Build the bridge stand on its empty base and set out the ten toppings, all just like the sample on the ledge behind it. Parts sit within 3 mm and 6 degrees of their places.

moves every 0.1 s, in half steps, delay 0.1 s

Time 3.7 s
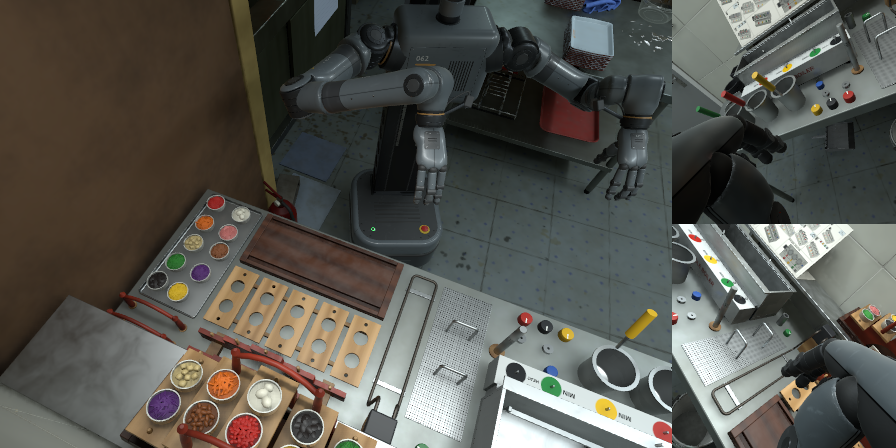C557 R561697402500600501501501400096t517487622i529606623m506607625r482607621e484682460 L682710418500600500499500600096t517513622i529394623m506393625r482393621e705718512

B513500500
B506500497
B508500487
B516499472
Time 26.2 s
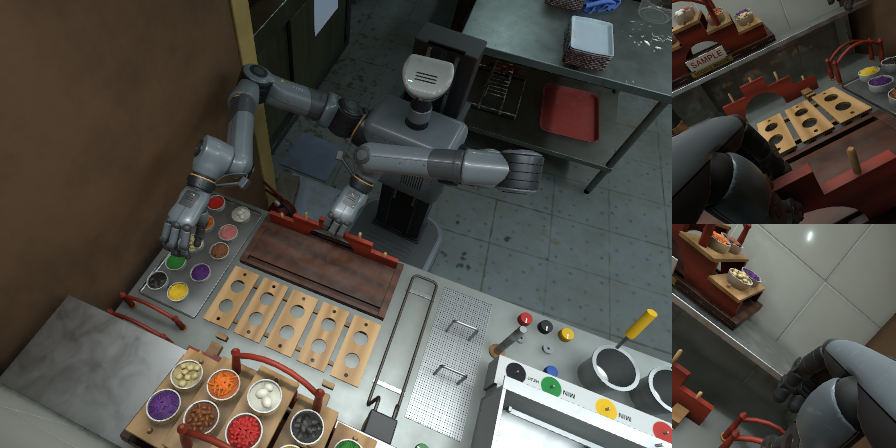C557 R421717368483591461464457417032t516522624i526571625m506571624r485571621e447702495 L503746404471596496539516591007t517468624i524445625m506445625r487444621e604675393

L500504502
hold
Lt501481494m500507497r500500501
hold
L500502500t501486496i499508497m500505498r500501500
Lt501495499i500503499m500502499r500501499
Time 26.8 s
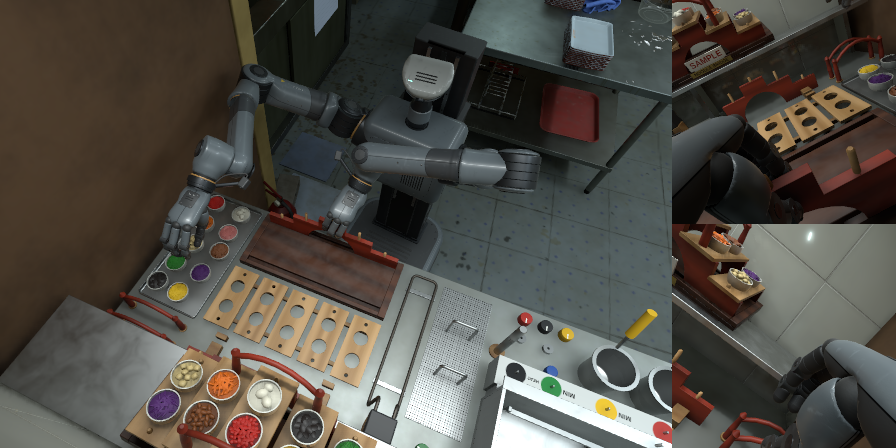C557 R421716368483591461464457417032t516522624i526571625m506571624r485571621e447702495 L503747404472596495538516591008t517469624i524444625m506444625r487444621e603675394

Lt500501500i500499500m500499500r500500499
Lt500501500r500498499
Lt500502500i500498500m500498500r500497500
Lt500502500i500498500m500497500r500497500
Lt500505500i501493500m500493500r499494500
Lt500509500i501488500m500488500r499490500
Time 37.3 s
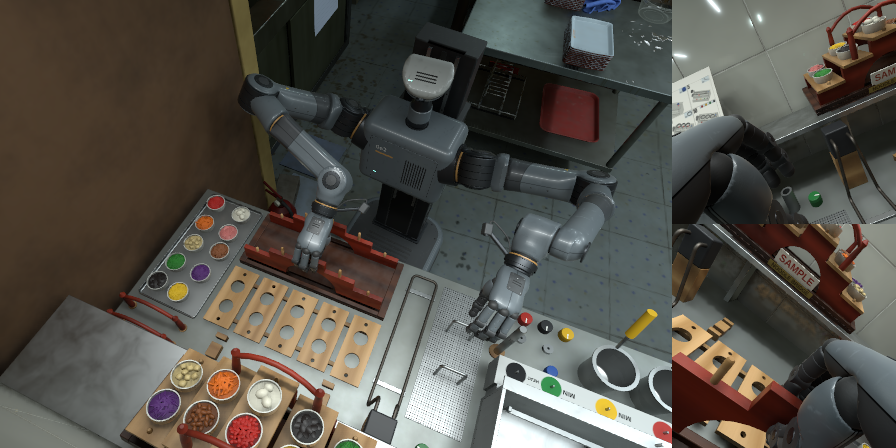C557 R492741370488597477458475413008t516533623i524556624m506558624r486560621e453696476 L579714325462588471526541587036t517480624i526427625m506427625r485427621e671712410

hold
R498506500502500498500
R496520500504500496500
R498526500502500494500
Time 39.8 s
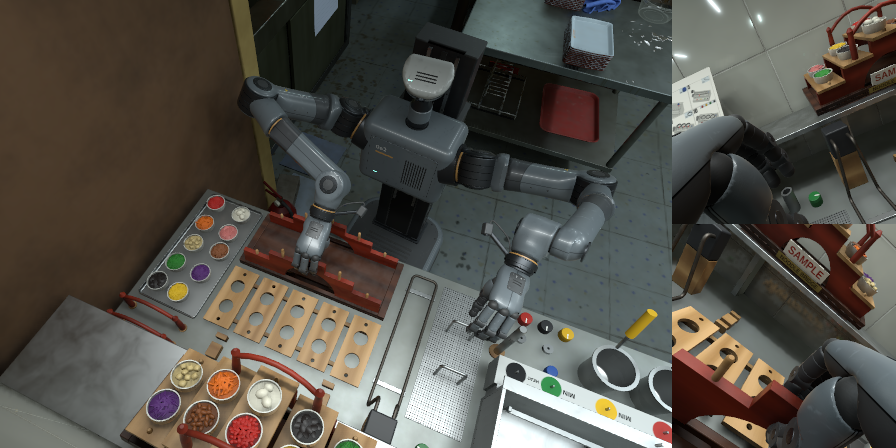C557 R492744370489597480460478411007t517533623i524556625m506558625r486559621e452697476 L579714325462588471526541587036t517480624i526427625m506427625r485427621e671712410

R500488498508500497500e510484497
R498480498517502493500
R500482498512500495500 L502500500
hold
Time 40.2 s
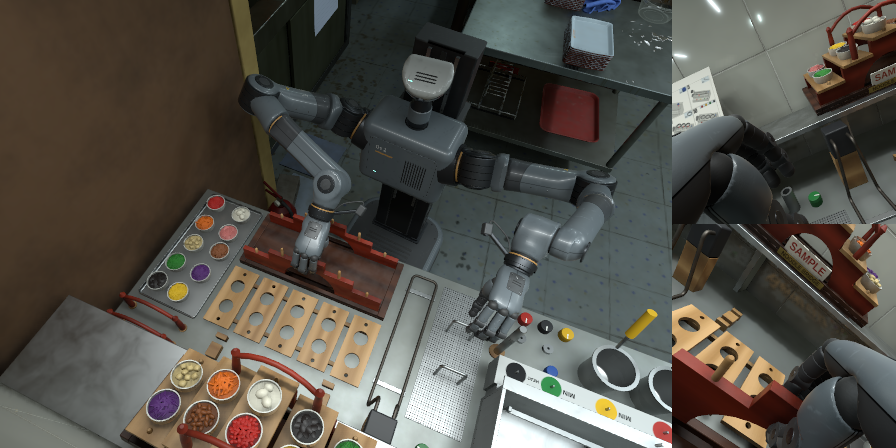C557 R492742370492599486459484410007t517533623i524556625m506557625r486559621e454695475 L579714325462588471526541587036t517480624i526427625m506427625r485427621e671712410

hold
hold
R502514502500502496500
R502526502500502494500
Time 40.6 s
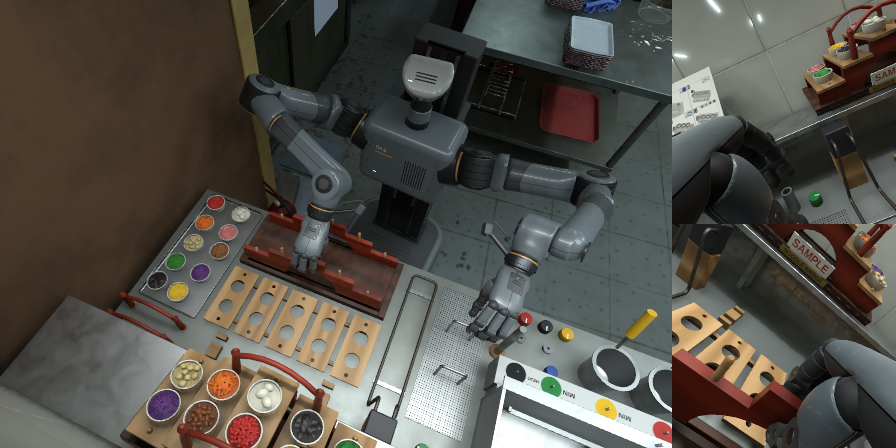C557 R492742369493599488460486410007t517533623i524556625m506557625r486559621e454695475 L579714325462588471526541587036t517480624i526427625m506427625r485427621e671712411

R500524500t501516496
R500514500
R500508502
R498504502
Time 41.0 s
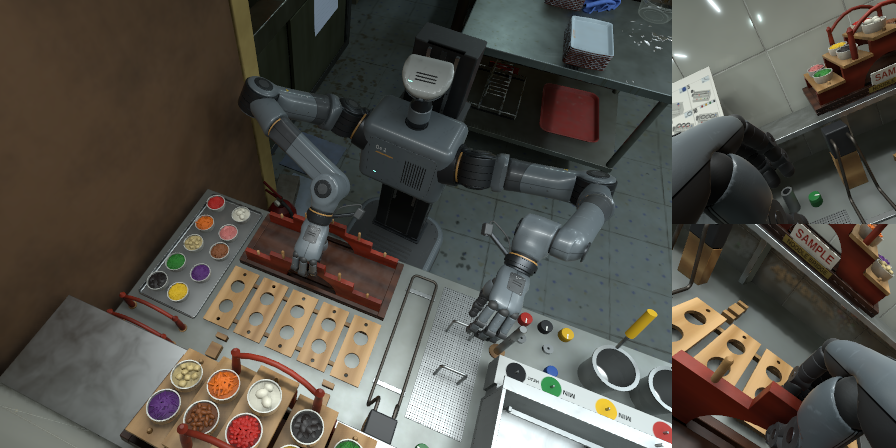C557 R492746370495599489458488410007t516533624i524556625m506557625r486559621e453696474 L579714324462588471526541587036t517480624i526427625m506427625r485427621e671712411

R494504502
R494506502
R498506502
R500508500500500502500
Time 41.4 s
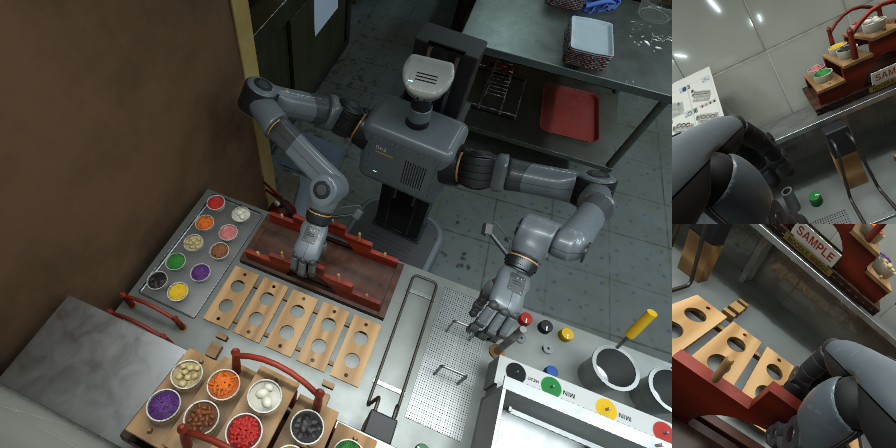C557 R491748370495599488458487410007t516533624i524556625m506557625r486559621e453697475 L579714325462588471526541587036t517480624i526427625m506427625r485427621e671712411

R502508500502500504500
R502508500
hold
hold
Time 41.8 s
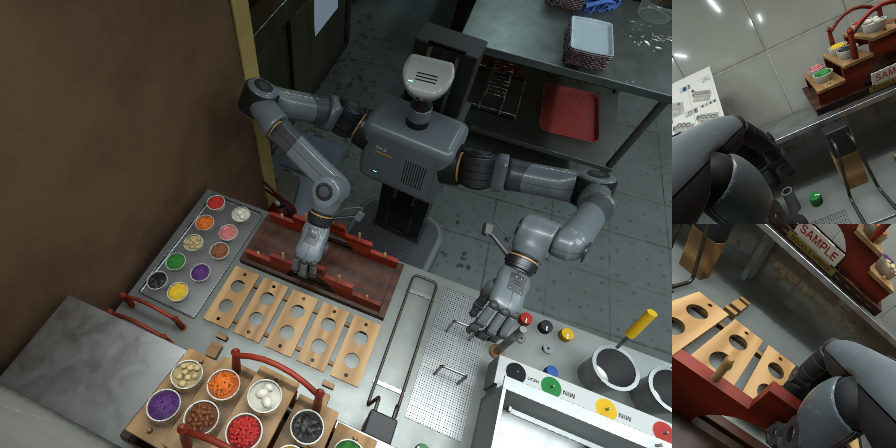C557 R492749370493599489459487410007t516533624i524556625m506557625r486559621e453697474 L579714325462588471526541587036t517480624i526427625m506427625r485427621e672712411

R500506498t501508498i500493498m500498499r500499500
Rt500499500i500499500m500499500r500499500
Ri500501500m500501500r500501500
Rt500499500i500502500m500502500r500502500
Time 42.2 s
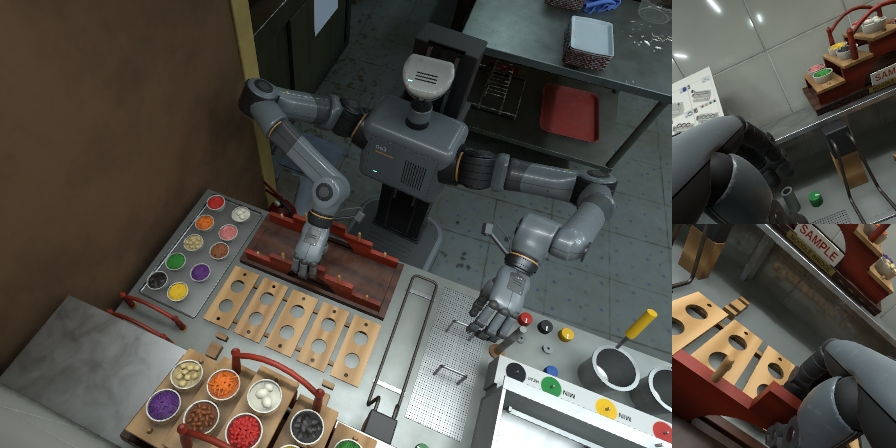C557 R492749370493599489459487410009t516531624i524556625m506558625r486559621e453697473 L579714325462588471526541587036t517480624i526427625m506427625r485427621e671712411

Rt500499500i500502500m500503500r500503500
Rt500498500i500503500m500503500r500503500
Rt500492500i501510500m500508500r499508500
Rt501489500i501514500m500513500r499513500
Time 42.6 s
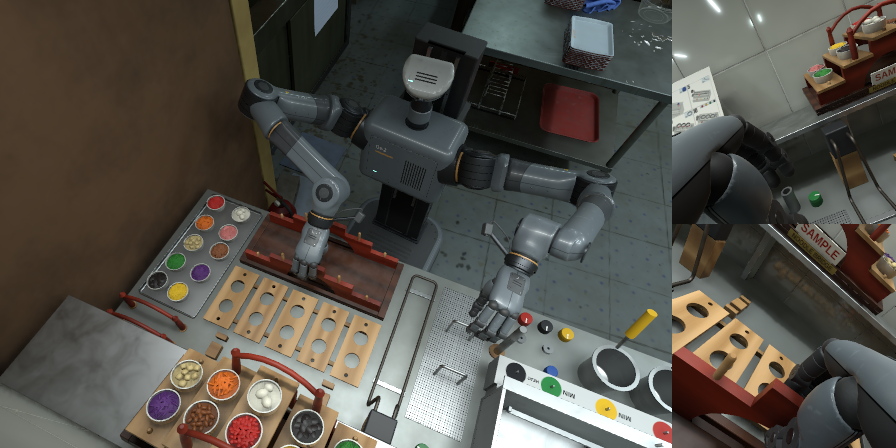C557 R492750370493599489459487410014t516530624i525560625m506561625r486562621e453697473 L579714325462588471526541587036t517480624i526427625m506427625r485427621e671712411

Rt501492500r499510500
Rm500506500
hold
hold
hold
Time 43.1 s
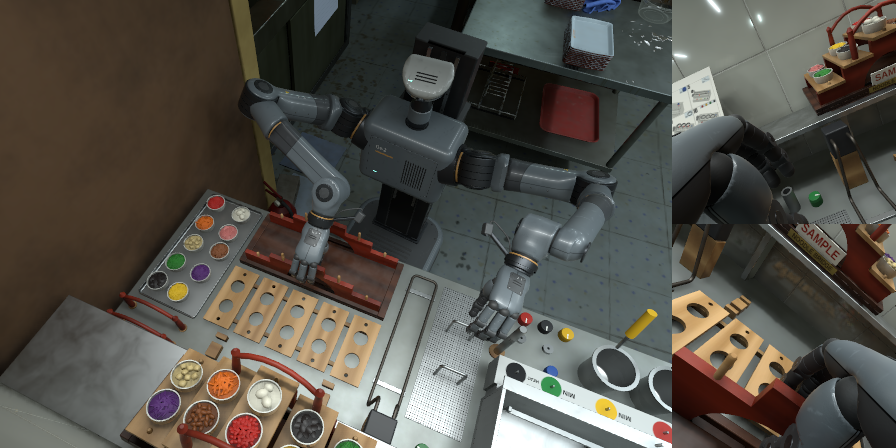C557 R492750370493599489459487410036t517521624i526573625m506573625r485573621e453697473 L579714325462588471526541587036t517480624i526427625m506427625r485427621e671712411

hold
R500486502
R500462502
R504440500
R508426501e516472503
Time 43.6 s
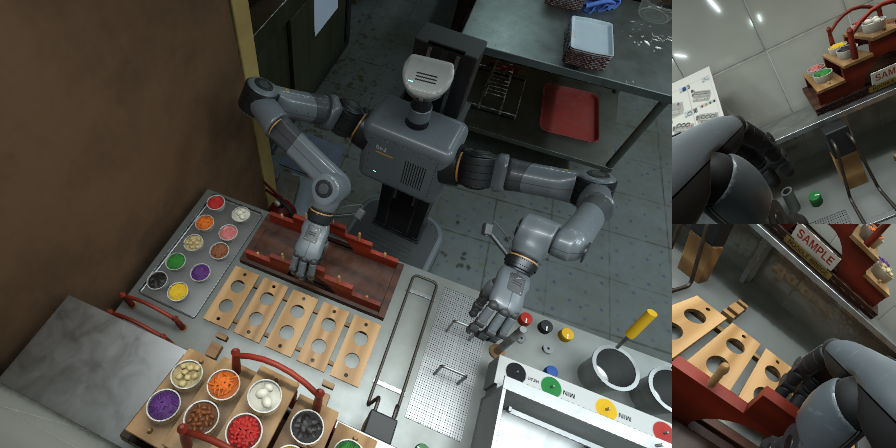C557 R492744370494599489459487410036t517521624i526573625m506573625r485573621e453696474 L579714325462588471526541587036t517480624i526427625m506427625r485427621e671712411

R520430500e520468498
R536448499
R536472499
R518488499
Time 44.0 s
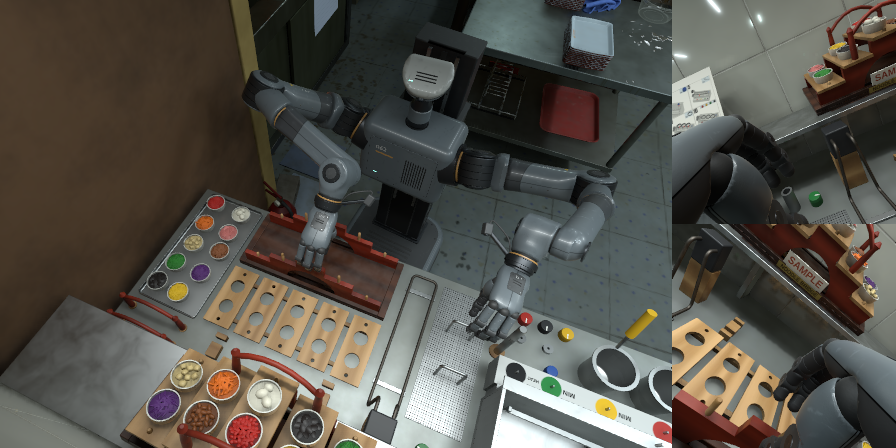C557 R497731370494599489459487410036t517521624i526573625m506573625r485573621e457691473 L579714325462588471526541587036t517480624i526427625m506427625r485427621e671712411

hold
hold
hold
Rt500499500i500502500
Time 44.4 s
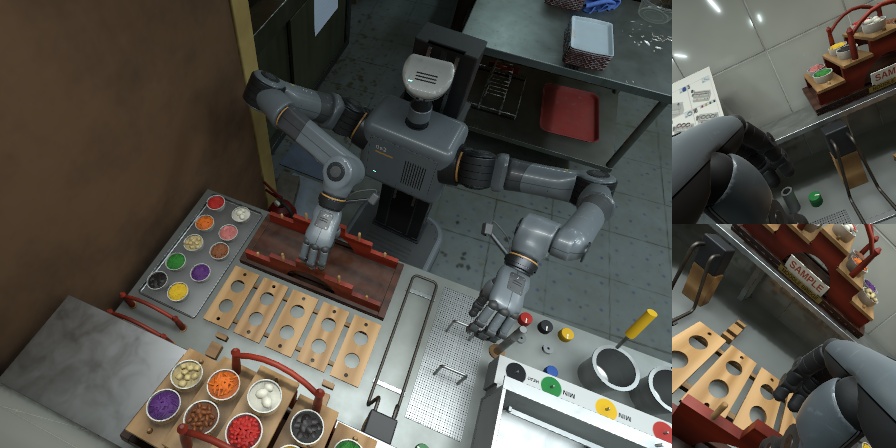C557 R499731370494599489459487410036t517521624i526573625m506573625r485573621e458690472 L579714325462588471526541587036t517480624i526427625m506427625r485427621e672712411

Rt500492501i501510502m500491495r500495498
Rt500480501i502521501m500476477r501482487
Rt500472499i503526499m500474463r502470469
Rt500475497i502522497m500482460r501473455
Rm500493476r500487462
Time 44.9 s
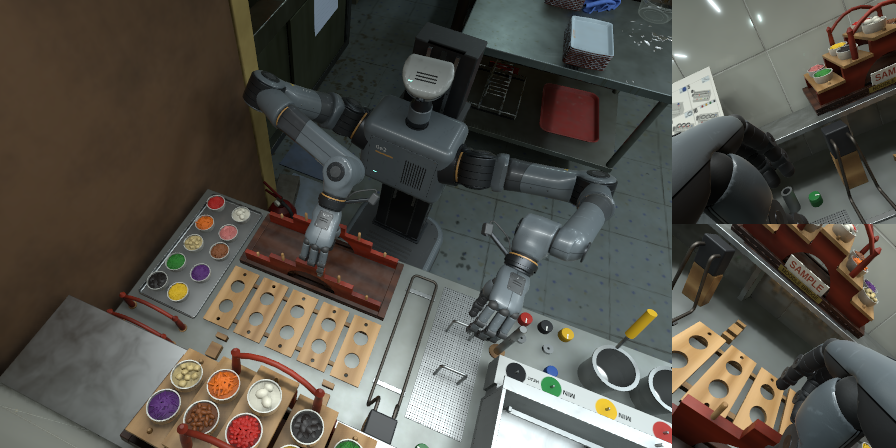C557 R498731370494599489459487410053t517502625i528593627m506550602r487554606e458690472 L579714325462588471526541587036t517480624i526427625m506427625r485427621e672712411

Rm500499488r500497478
Rm500500495
Rr500500497
R505502486500502498500t500504501i499494501
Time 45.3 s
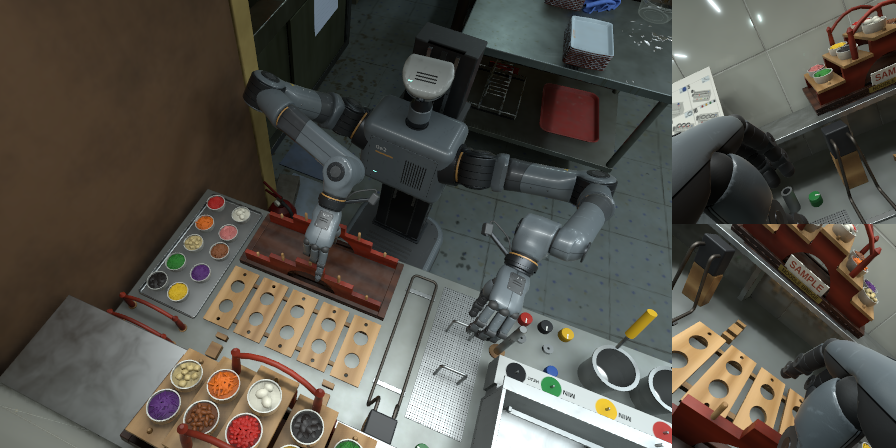C557 R498731370494599489459487410070t517488622i529604624m506544576r487540568e458690472 L579714325462588471526541587036t517480624i526427625m506427625r485427621e672712411

R517506461502506494500t500510502i499489501
R527516436503510490500t500510501i499490500
R535528419503512488500t500512501i499493499
R537544413501514486500t500511500i499493499e545514417
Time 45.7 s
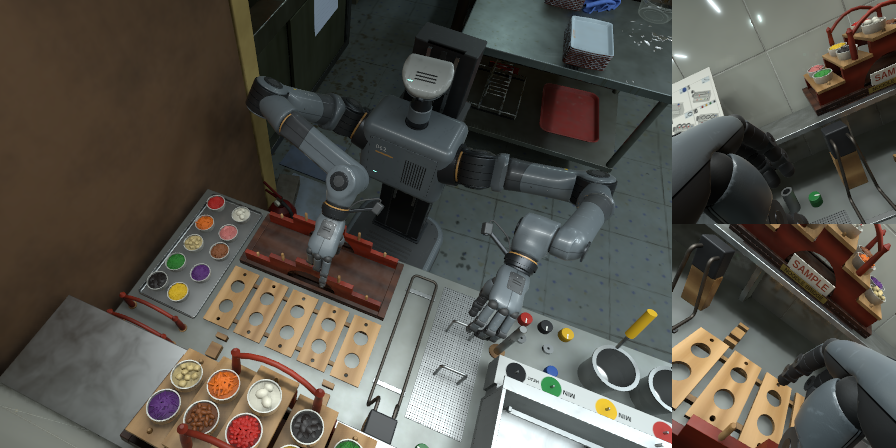C557 R502732362497600491454491412056t517496624i528593626m506544575r487540567e461690464 L579714325462588470526541587036t517480624i526427625m506427625r485427621e671712411

R535558417501514486500t500511500i499489500e544522423
R532566422501512488500t500510500i499489500e542532427
R532570424499512488500t500510500i499489500e544540431
R532570424499512488500t500509500i499488500e547544436
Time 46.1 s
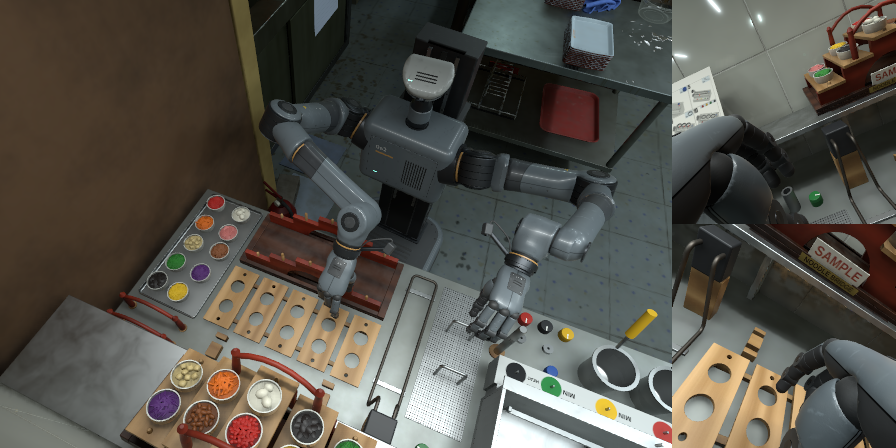C557 R510744344506600493445498416037t517509624i527582625m506544575r487540567e471695447 L579714325462588471526541587036t517480624i526427625m506427625r485427621e672712411

R532570424501512488500t500508500i500495500e553550436
R527566436501510488500t500507500i500495500e546548448
R520562453499506492500t500501499i499494499e535542463
R510544473498504496500t501514497i499481495m500500497r500500498
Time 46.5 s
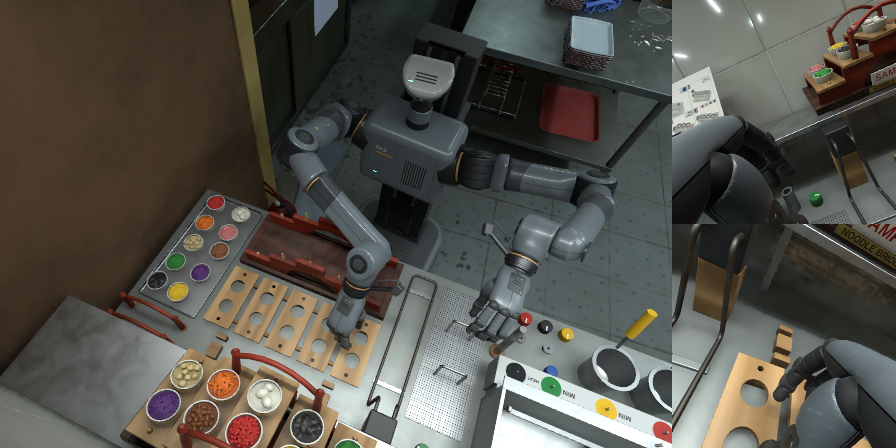C557 R517759329515599494439505421023t517519624i526572625m506544575r487540567e482705433 L579714324462588471526541587036t517480624i526427625m506427625r485427621e671712411

R503520490t500502500i500500499m500500499r500500499
Rt501511498i500493498m500500499r500500499
R500500500498500500500t499496501i501510502m500500502r500500501
R500500500m500500501
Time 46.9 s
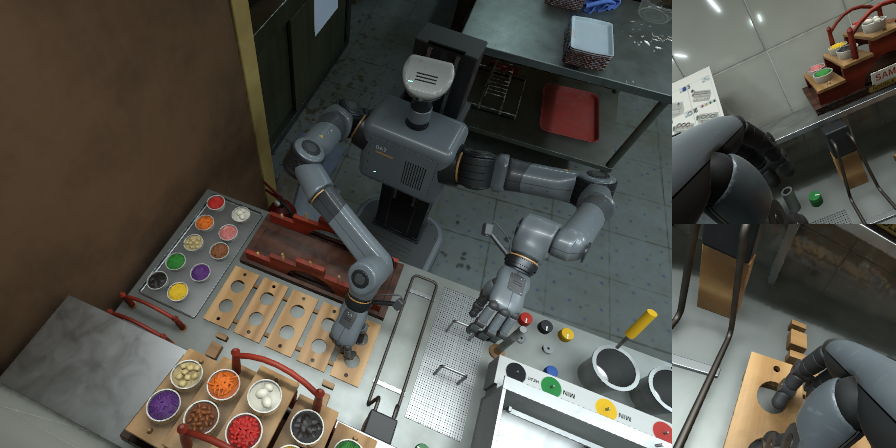C557 R519765325517598494437505422011t517526623i525564623m506544574r487540566e485709430 L579714325462588471526541587036t517480624i526427625m506427625r485427621e671712410

hold
hold
hold
hold
hold
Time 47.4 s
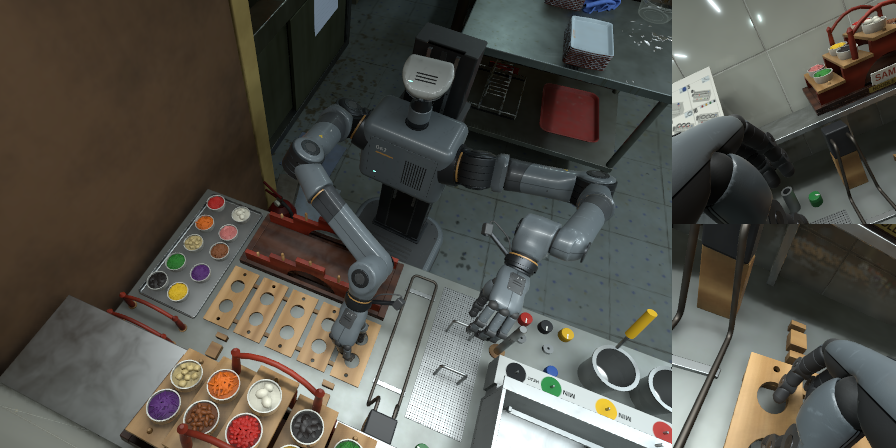C557 R519765325517598493437505422018t517523623i526570624m506544575r487540566e485709431 L579714325462588471526541587036t517480624i526427625m506427625r485427621e671712410

R500512502t500505500i500497500
R500524502500498500500
R500526502t500505500
R500520500t500504500i500497500
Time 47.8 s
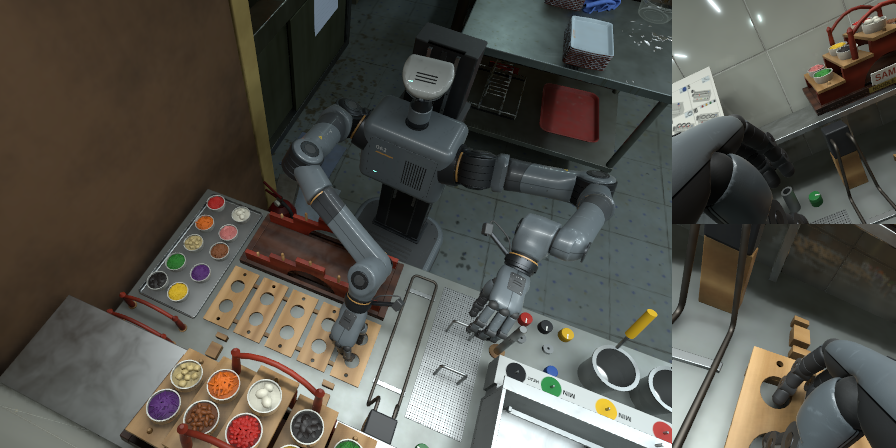C557 R519768325517598493438505422013t517527623i525568624m506544575r487540566e484710430 L579714325462588471526541587036t517480624i526427625m506427625r485427621e671712410

R500512500t500499500
Ri500497501
Rt500501500i500501500
Rt501506499i500497499m500500499r500500499
R500492500t501508499i500496499m500500497r500500497
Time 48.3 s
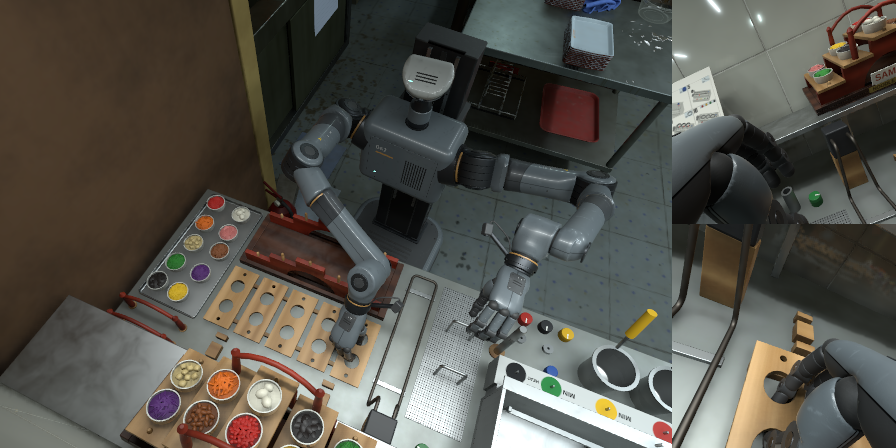C557 R519770325517598493438505422011t517527624i525565625m506544575r487540566e484711430 L579714325462588471526541587036t517480624i526427625m506427625r485427621e671712410

R500482500
R500468500t500504499m500500497r500500497
R500460502t500504499i499494498m500500497r500500497
R500472502m500500497
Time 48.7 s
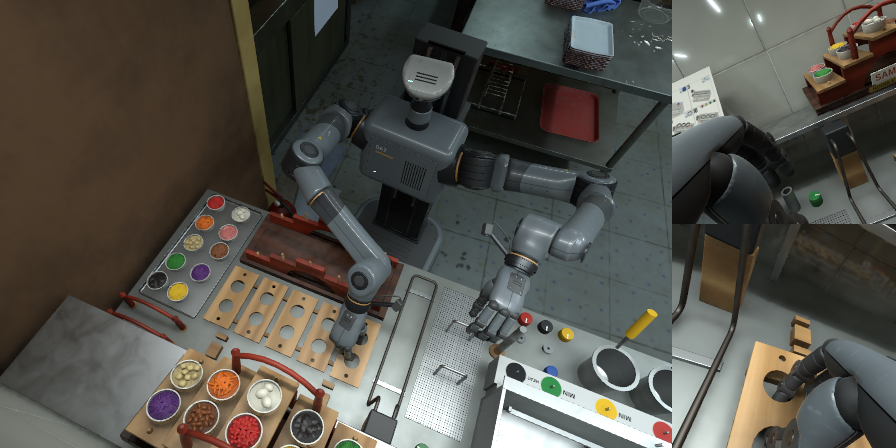C557 R519767325517598493438505422008t517530623i525566625m506544572r487540563e484710430 L579714324462588471526541587036t517480624i526427625m506427625r485427621e671712410

R500490500t501505499m500500497r500501498
hold
hold
R502470504e504480504
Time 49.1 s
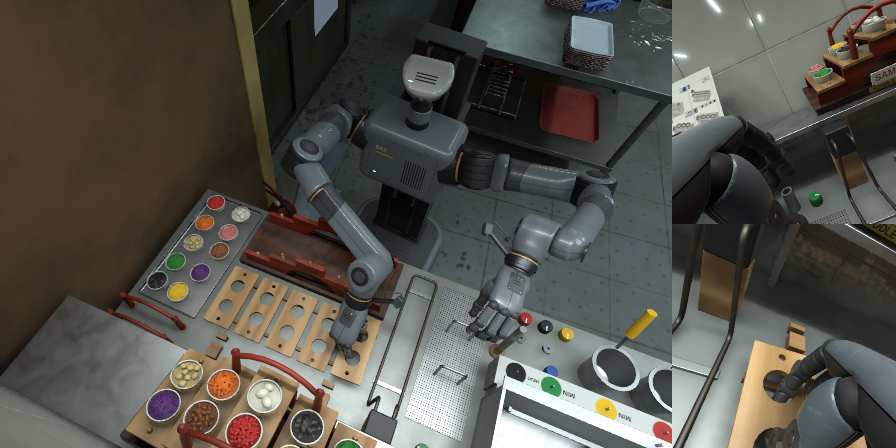C557 R519763325517598493438505422008t516530623i525565624m506544568r487541561e484709431 L579714324462588471526541587036t517480624i526427625m506427625r485427621e671712410

R503440510
R511428537
R522436568500502498500
R529448589e464450547
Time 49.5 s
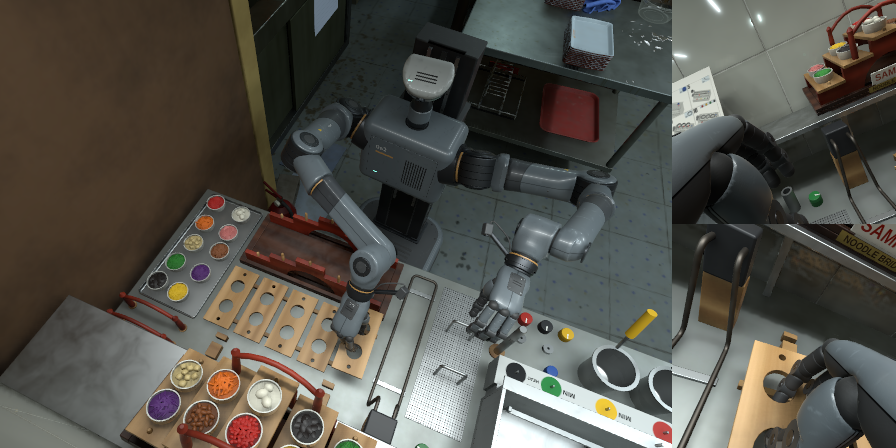C557 R520754329517598493438505422008t516530623i525565624m506544568r487541561e483703433 L579714324462588471526541587036t517480624i526427625m506427625r485427621e672712411

R532466601500502498500e464454551
R534478605502504498500e466464551
R534482605502504498500e470470548
R533482607e474470548
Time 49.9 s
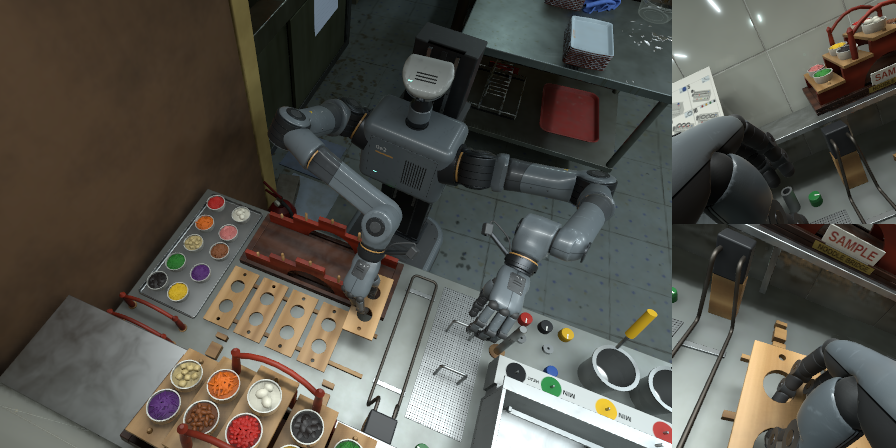C557 R527745349518598492436505423008t516530623i525565624m506544568r487541561e475694444 L579714325462588471526541587036t517480624i526427625m506427625r485427621e671712411

R532488601502502498500e478474542
R522510572
R513532541
R505528516
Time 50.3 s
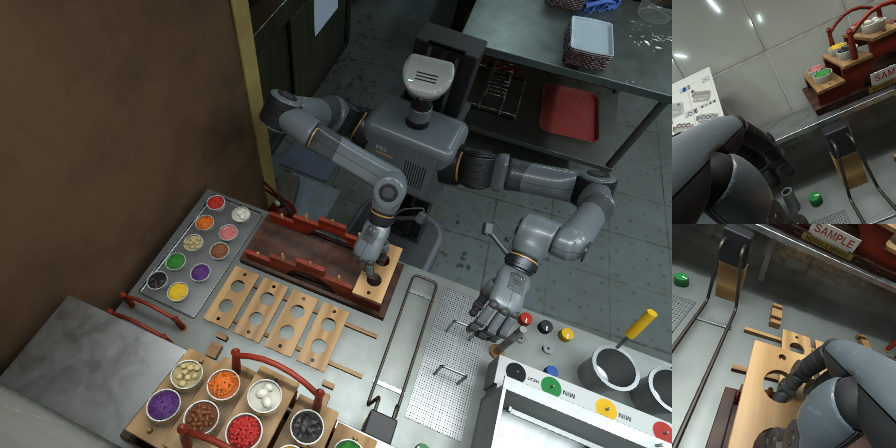C557 R533743369519598491435506424008t516530623i525565624m506544568r487541561e470689453 L579714325462588471526541587036t517480624i526427625m506427625r485427621e671712411

hold
hold
hold
R502504500502502500500
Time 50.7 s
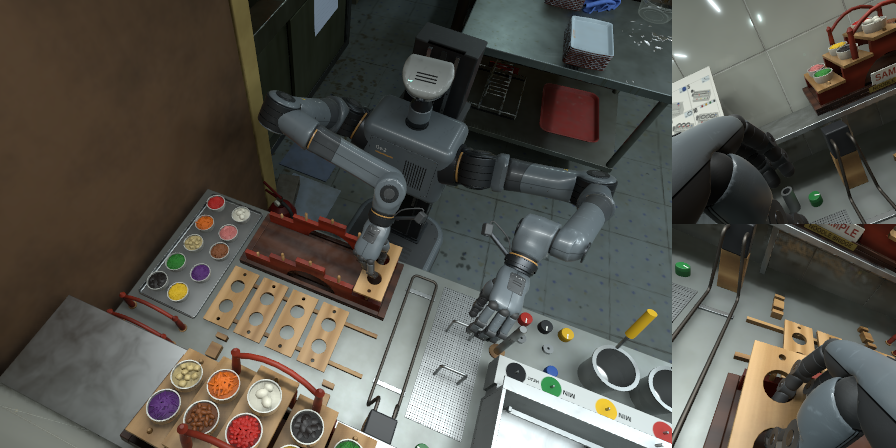C557 R534747371519598492435506424008t516530623i525565624m506544568r487541561e469690453 L579714325462588471526541587036t517480624i526427625m506427625r485427621e672712411

R502510498
R500514498
R498518502
R498522504
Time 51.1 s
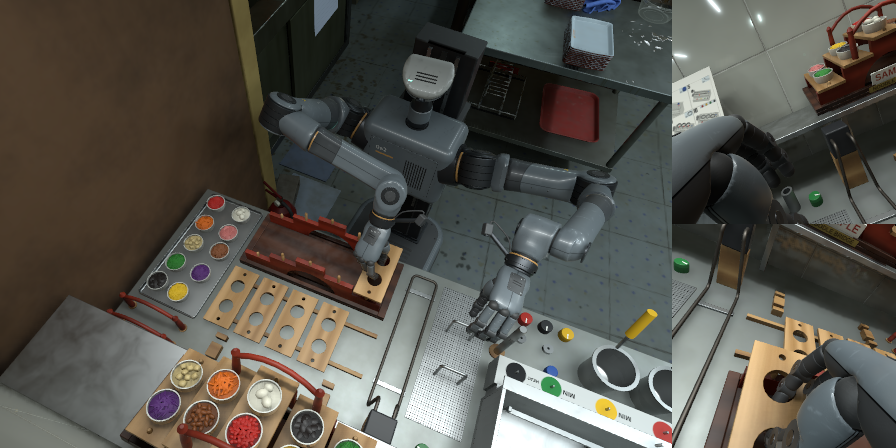C557 R534749371519598493434507425008t516530623i525565624m506544568r487541561e470690452 L579714324462588471526541587036t517480624i526427625m506427625r485427621e672712411

R496524502t503505499m500500499r500500499
R496520502
R498516502
R500516500
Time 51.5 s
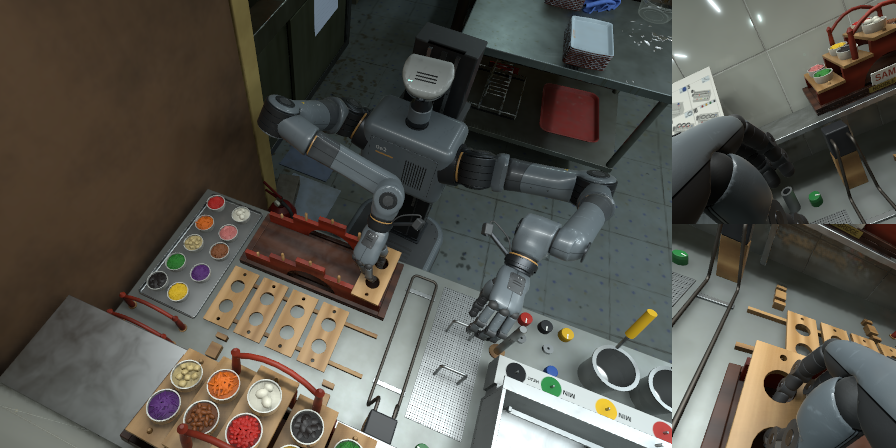C557 R533754372519598493435507425008t517530624i525565624m506544567r487541560e469693451 L579714324462588471526541587036t517480624i526427625m506427625r485427621e672712411

R500518500
R500516500
R500510500
R500504500
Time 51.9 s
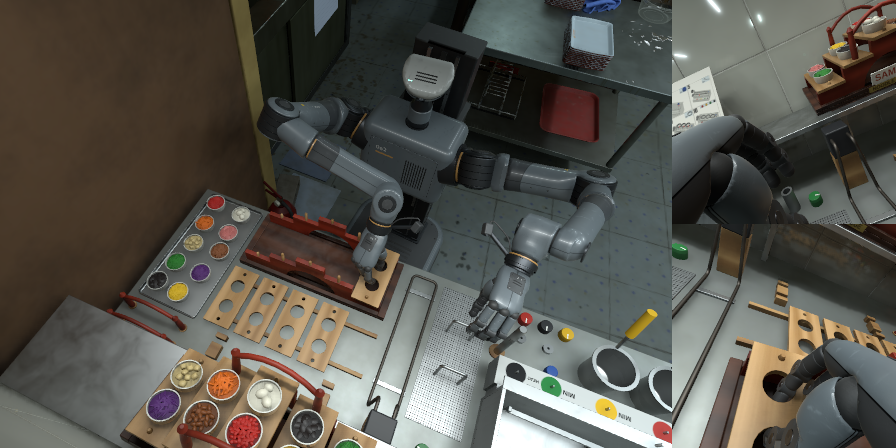C557 R533757372519598493434507425008t517530623i525565624m506544567r487541560e468694450 L579714325462588471526541587036t517480624i526427625m506427625r485427621e672712411

hold
Rt500506499
hold
Rt501504499i500497499
Rt501501500i500499500
Rt501499500i500501500
R500500500t501498500i500501500
Ri500502500
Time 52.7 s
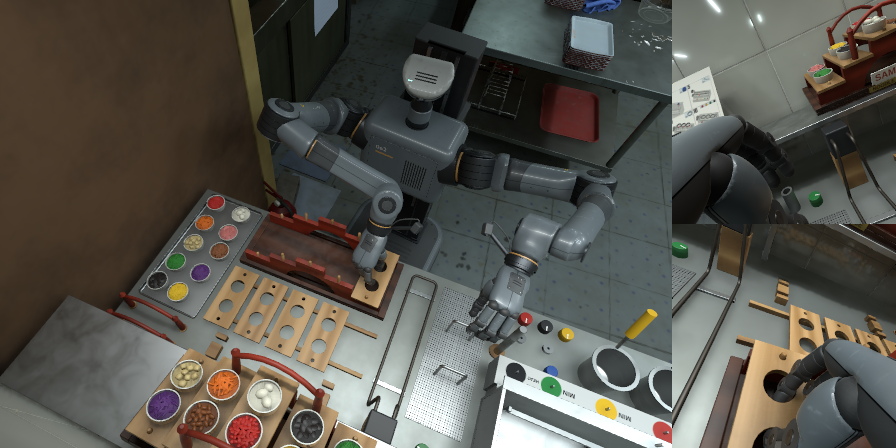C557 R533758372519598493434507425011t517528624i525567624m506544567r487541560e468694450 L579714325462588471526541587036t517480624i526427625m506427625r485427621e672712411

Rt500497500i500502500
Rt500497500i500503500
Rt500496500i500501500m500500502r500500502
Ri500501500m500500505r500499504
Rt500498500m500500506r500499505
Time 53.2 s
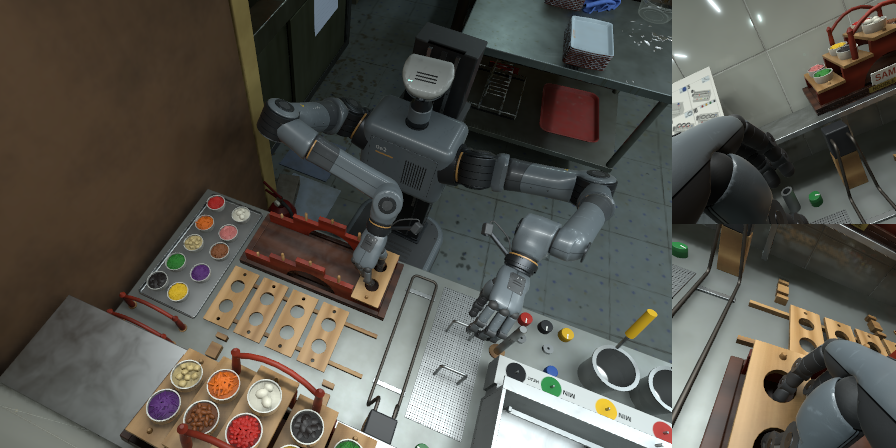C557 R533758371519598493434507425016t517524624i526569625m506544569r487541562e468694450 L579714325462588471526541587036t517480624i526427625m506427625r485427621e672712411

R500496502i500501500m500500505r500499504
R500470502m500500503r500500503e505482510
R496442500m500500502
R474422496500500502500
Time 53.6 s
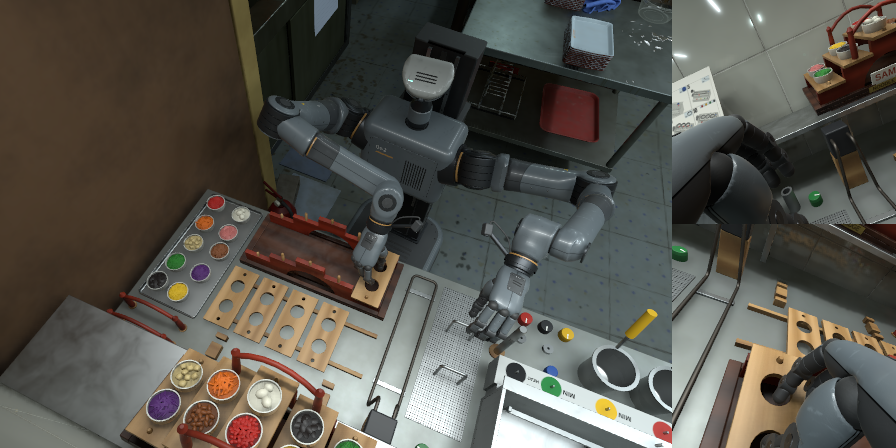C557 R533753372519598493435507425017t517523624i526570625m506544574r487540566e469693451 L579714324462588471526541587036t517480624i526427625m506427625r485427621e672712411

R446418494502500504500
R424424492504498504500
R412438493506498504500
R402458490506498504500t500499500e475500540
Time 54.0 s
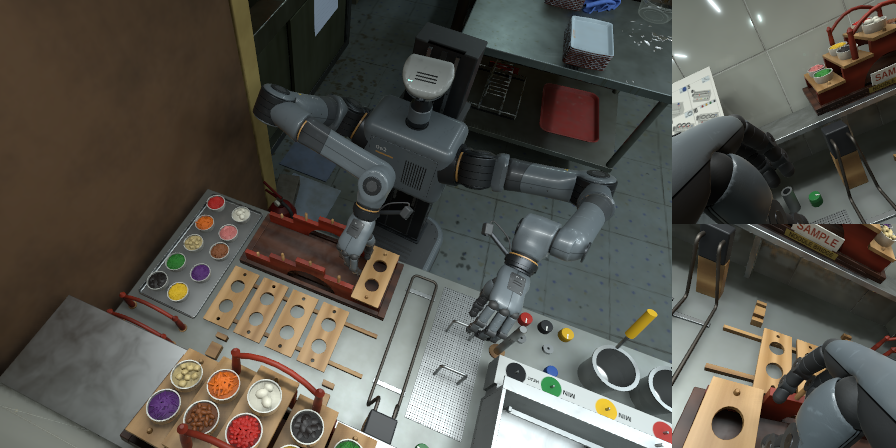C557 R520737370517598494435507424017t517523624i526570625m506544575r487540566e466689458 L579714325462588471526541587036t517480624i526427625m506427625r485427621e672712411

R395476487504498504500e475506536
R391486487503500506500e473512532
R391490489503500506500e478514526
R391496489503498506500e480516522
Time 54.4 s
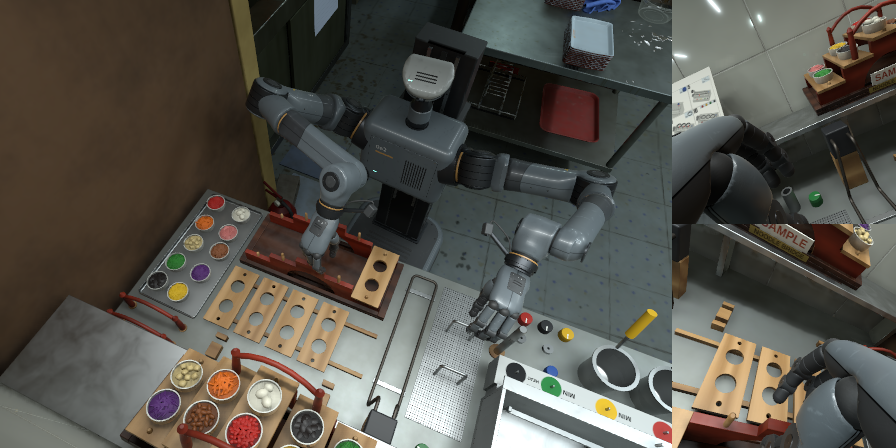C557 R497732368513599498435507424018t517523624i526570625m506544575r487540566e460690466 L579714325462588471526541587036t517480624i526427625m506427625r485427621e672712411

R393506487505498506500e481518516
R397524487505498506500e481522512
R402544490e481524510
R406556490502500504500
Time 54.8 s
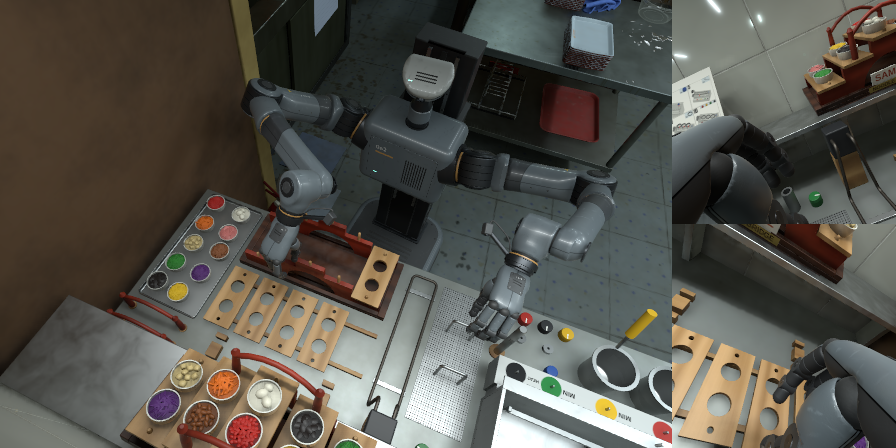C557 R474735365509600502436507423018t517522624i526570625m506544575r487540566e456694470 L579714325462588471526541587036t517480624i526427625m506427625r485427621e671712411

R408560490503498506500
R411564489503498506500
R411564489504500504500
R412564491502500504500
